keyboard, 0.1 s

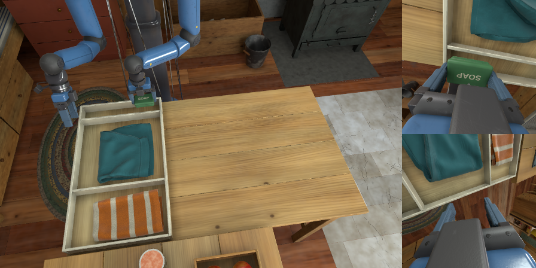R -523 875 617, 7 88 -46, 13 -47 -87, 70. L -276 994 816, 1 100 0, -99 1 -14, 93. Base. Camera 1107, 0 85 53, 100 0 0

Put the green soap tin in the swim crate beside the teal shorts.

L> a8 f2 x4
